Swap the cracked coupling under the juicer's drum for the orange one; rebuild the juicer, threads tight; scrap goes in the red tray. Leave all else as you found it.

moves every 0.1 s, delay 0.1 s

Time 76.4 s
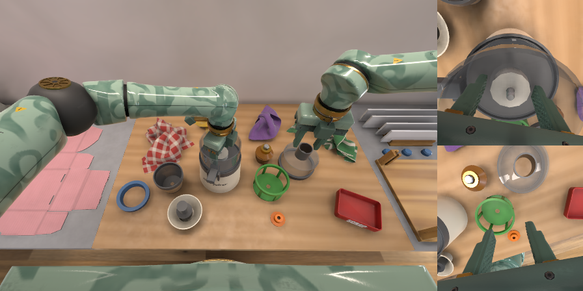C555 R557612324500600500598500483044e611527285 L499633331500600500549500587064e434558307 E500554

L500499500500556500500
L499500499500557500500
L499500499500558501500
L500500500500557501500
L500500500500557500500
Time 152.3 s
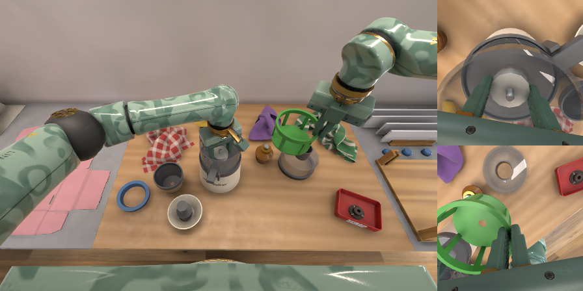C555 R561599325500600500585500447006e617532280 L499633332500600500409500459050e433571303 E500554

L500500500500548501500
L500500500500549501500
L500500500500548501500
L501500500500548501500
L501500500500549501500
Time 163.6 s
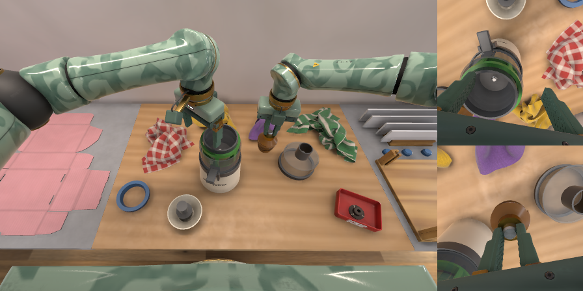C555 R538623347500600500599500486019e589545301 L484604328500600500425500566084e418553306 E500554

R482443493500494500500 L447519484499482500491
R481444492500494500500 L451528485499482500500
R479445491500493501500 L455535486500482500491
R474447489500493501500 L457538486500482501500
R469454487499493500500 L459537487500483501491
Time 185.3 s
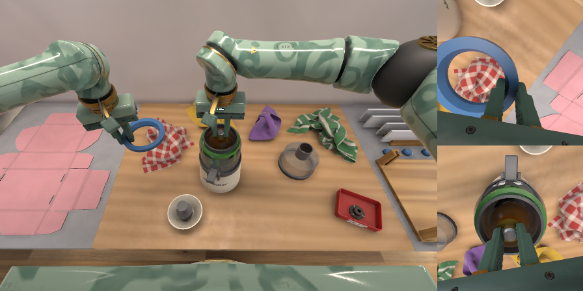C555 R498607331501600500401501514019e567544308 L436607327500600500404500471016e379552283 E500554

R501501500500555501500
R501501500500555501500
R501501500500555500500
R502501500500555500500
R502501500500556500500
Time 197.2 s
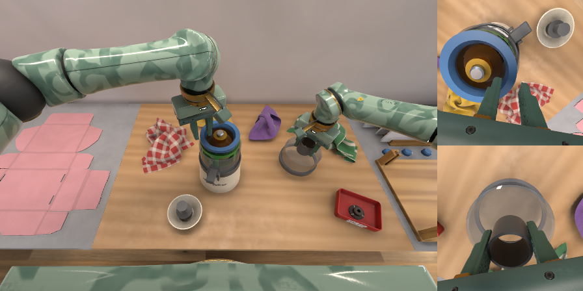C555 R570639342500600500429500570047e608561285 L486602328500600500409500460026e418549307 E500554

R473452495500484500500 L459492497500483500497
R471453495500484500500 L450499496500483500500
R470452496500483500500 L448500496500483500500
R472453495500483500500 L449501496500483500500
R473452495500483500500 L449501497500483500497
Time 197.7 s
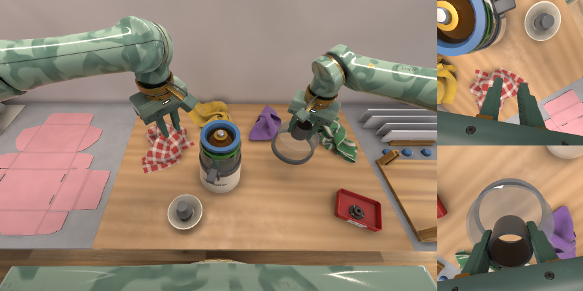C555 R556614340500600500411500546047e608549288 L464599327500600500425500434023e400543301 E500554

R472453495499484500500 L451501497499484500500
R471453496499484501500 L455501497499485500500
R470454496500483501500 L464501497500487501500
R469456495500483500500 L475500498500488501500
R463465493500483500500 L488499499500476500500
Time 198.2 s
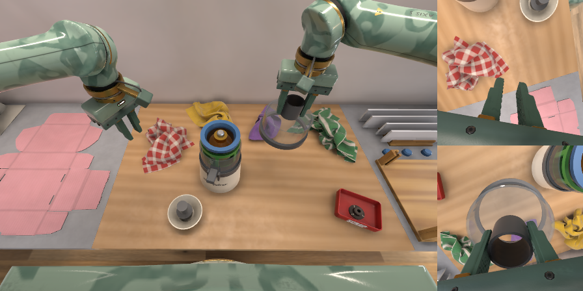C555 R542590337500600500401500517047e602536294 L442600326500600500445500417020e382543288 E500554

R456475492500482500500 L496500499500461500500
R451487492500482500500 L499500500500453500500
R449494492500483501500 L500499500500452500500
R448498491500484501500 L500499500500451500500
R452499491500486501500 L501500499500451500500
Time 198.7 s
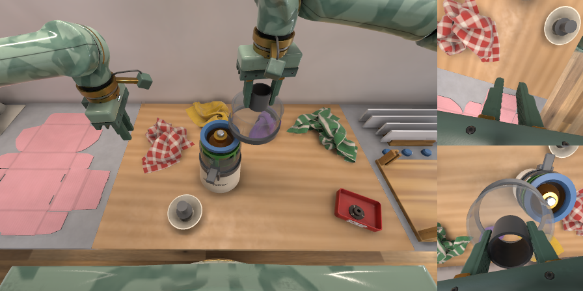C555 R518581334500600499401500485047e586529302 L440600326500600500515500401020e380539286 E500554

R461499493501488500500 L500499499500451499500
R472500495501488500500 L500499499500451499500
R486499497500473501500 L500499499500452500500
R496499499500455501500 L501499500500452500500
R501499500500446500500 L501499500500451499500
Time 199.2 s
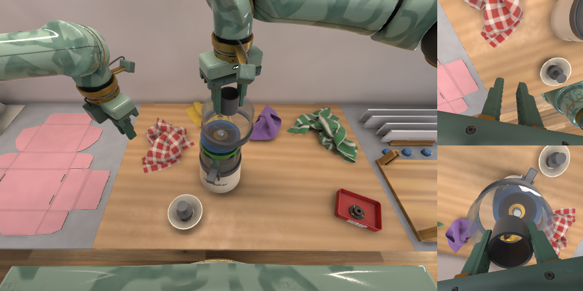C555 R503582331500600500409500458047e571527306 L440600326500600500581500441020e380535286 E500554

R501499500501445500500 L500500499500455500500
R500499499501445500500 L500500499500471500500
R501498499500444500500
R501498500500443500500
R500499500500444500500
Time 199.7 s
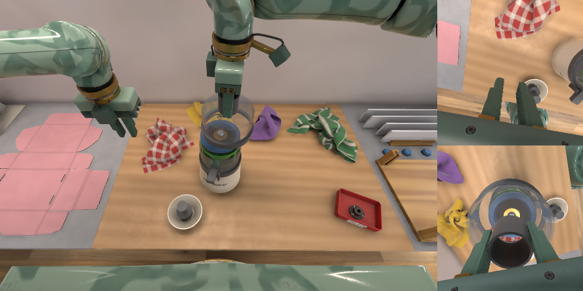C555 R503582331500600500496500400047e571522305 L440600326500600500600500499020e381532286 E500554

R499499499500443500500
R500499499500444500500e500497499
R500498499500444500500
R500499500500447500500
R500499500501466500500
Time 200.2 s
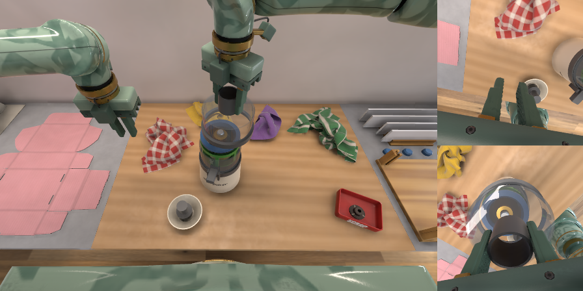C555 R503581331500600500583500444047e570519304 L440599326500600500600500499020e381531286 E500554

R500499499501487500500
R500499499500498500500
hold
hold
R492502500500497500500 L502508494500500496500
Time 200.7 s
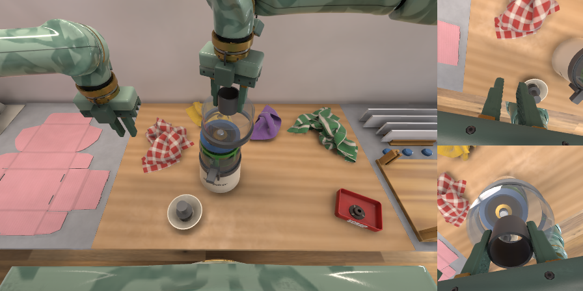C555 R503581331500600500593500463047e570518304 L440599326500600500600500499020e381531286 E500554

R485506500500494500500 L505519488500500492500
R487519500500491500500 L507531482500500488500
R494530500501491500500 L510539477500500484500
R500534500500492500500 L512543474500500482500
R500529499500493500500 L512544473500500481500
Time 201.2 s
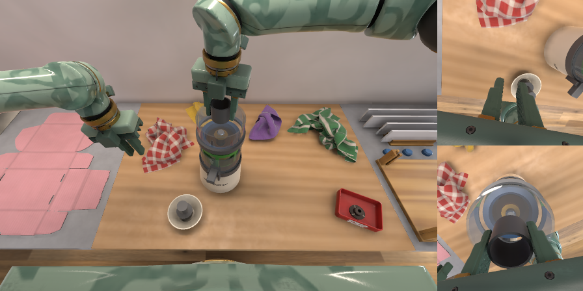C555 R498591331500600500597500474047e566522306 L444613318519598499598481499020e375540281 E500554

R500521499500495500500 L511543474501500481500
R500515499 L511544473501500481500
R500509499 L511544472500500481500
R500505500 L511544473500500481500
L511542475500500482500
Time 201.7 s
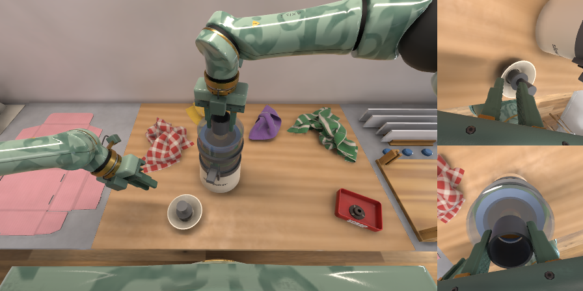C555 R498600331500600500598500480047e565529307 L450636304551586499586449499020e369555268 E500554

L509540476500500483500
L507532481501500487500
L505522487501499491500
L503511493500499495500
L500503498500500498500
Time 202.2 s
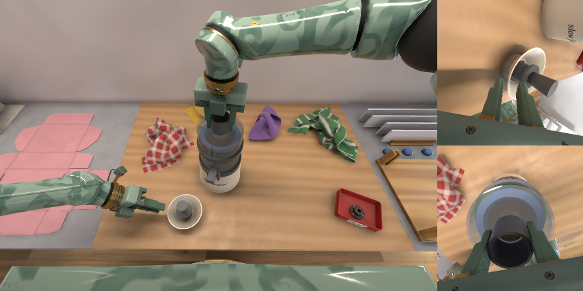C555 R498600332500600500598500480047e565529307 L454652294570572499572430499020e369567262 E500554

hold
L500500500
R500502500500504500500 L501501499
R500503500500523500500 L505504500
R500503500500543500500 L510507501
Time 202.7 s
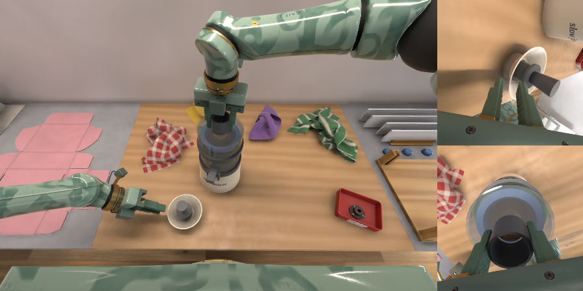C555 R498600332500600500597500475047e565529307 L454653294570571499571430499020e369568261 E500554

R500503500500555500500 L513510501
R500503499500559500500e502512501 L512511501
R500503499500560501500 L511510500
R500503500500560501500 L509509500
R500503500500560501500
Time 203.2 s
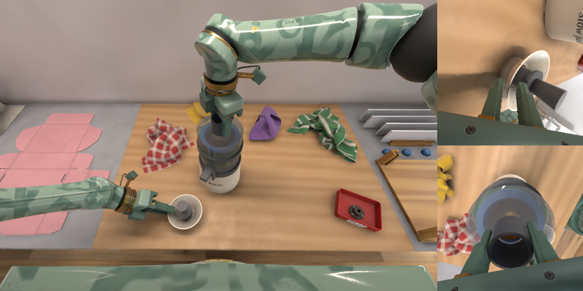C555 R498600332501600500548500412047e566533308 L460658294570571499571430499020e373573265 E500554

R500503500500561501500
R500504500500561501500 L500500500
R500504500500560501500
R500504499500559500500e502517500
R500504499500561500500
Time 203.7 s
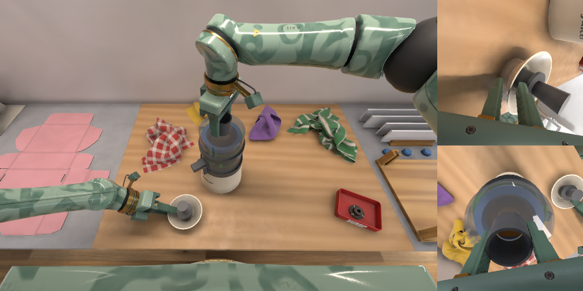C555 R498601332500600500452500412048e566537308 L461660294570571499571430499020e375574266 E500554

R500503498500559500500
R500503499500561500500
R501504501500560500500
R501504501499560500500
R501504500500560500500
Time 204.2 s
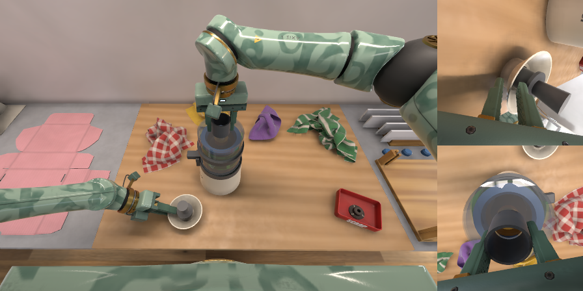C555 R498601332500600500400500505048e567543308 L461660294570571499571430499020e375574266 E500554

R501505499499559500500
R500504500500560500500
R498504500500561500500e498522497
R498505500500560500500e497523497
R499506502500559501500e498516498
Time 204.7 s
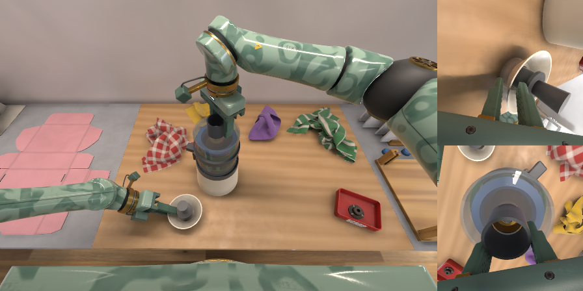C555 R498601331501600499450501587045e567551308 L461660294570571499571430499020e374574266 E500554

R500506504501559500490e500510498
R500506504501555500490
R500507507501536500464
hold
R499503502500494500500
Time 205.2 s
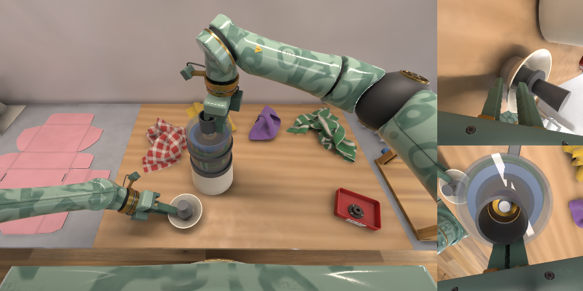C554 R498600331500600498529502596000e566555308 L461660295570571499571430499020e375574267 E500554

hold
hold
hold
hold
hold
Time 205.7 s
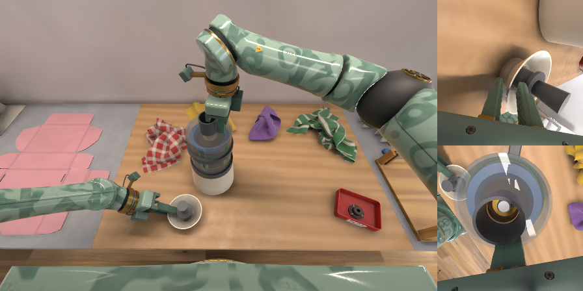C555 R498600330500600497522503597000e566555307 L461660294570571499571430499020e374574266 E500554

R498502503502500501500
R499502503503500501500
R500502502
R500502501
R500501501
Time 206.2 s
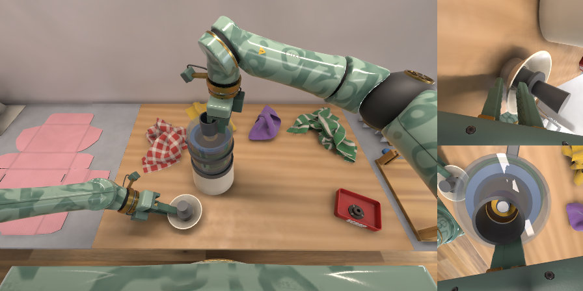C555 R499600329500600500522500598000e567555306 L461660294570571499571430499020e374574266 E500554

R500501502501500500540
R499500502501500500540
R498500502500500500540
R497500499499500500540
R499500499500501500533
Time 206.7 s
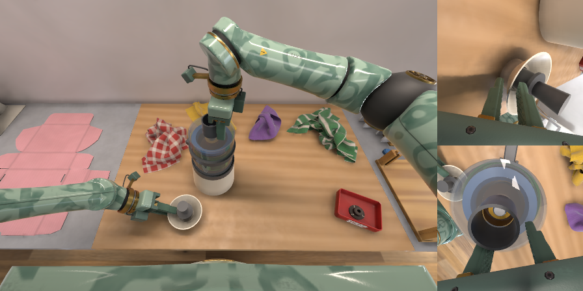C555 R499601330500600500522500598043e568555306 L461660294570571499571430499020e374574265 E500554

R501499499
R500500499
R492500500
R483500500
R479500501
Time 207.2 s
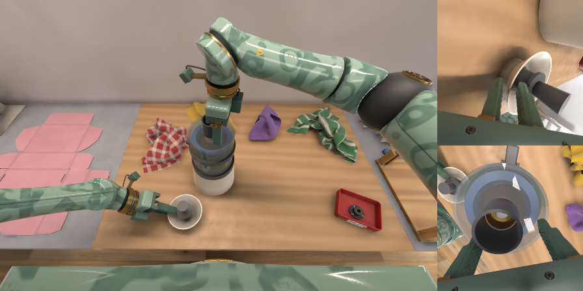C555 R497601330500600500522500597076e567555306 L461660294570571499571430499020e374574266 E500554

R480500501
R488500501
R496500500
hold
hold
hold
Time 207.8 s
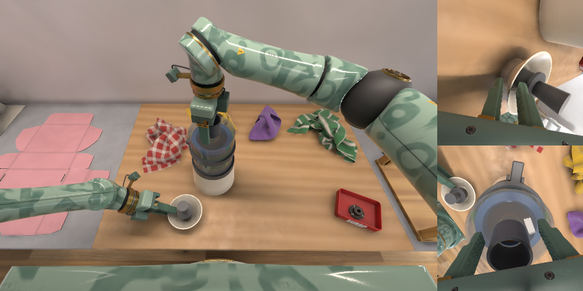C555 R491601330500600500523500597076e560555307 L461660294570571499571430499020e375574266 E500554

hold
hold
R501501499
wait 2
R502500498500499500490
R503499498500499500484
R503498498
R502498498
hold
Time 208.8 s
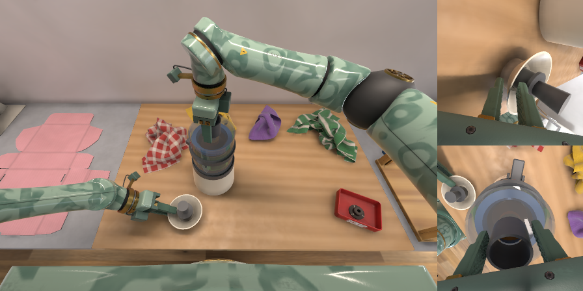C555 R492601330500600500522500598060e561555307 L461660294570571499571430499020e375574266 E500554

hold
R500499500500500500460
R500499500500500500460
R500499499500500500490
R500499499500500500490
R500499499500500500490
R500498499
R500497499
R500496499
R500495499
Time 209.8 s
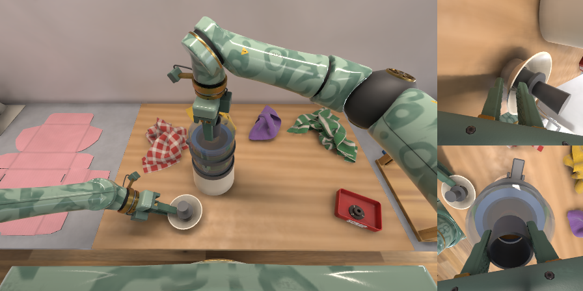C555 R492600329500600500522500598047e561555307 L461660294570571499571430499020e375574266 E500554

hold
R500494499
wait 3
R500493499
R500492499
R500491499
R500490499500499500500
R500490499500497500500
R500490499500493500500
R500490499500488500500
R500490499500485500500
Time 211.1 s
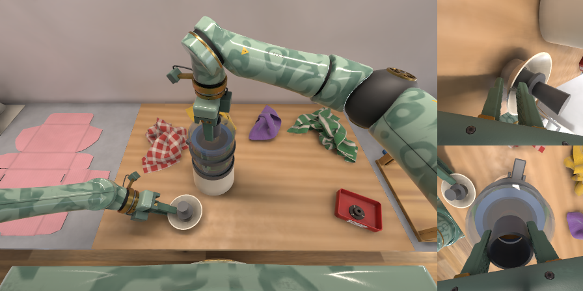C555 R492600329500600500517500599047e561554306 L461660294570571499571430499020e375574265 E500554

R500490499500481500500
R500490499500478500500
R500490499500477500500
R500490498500477500500
R500498498500479500500
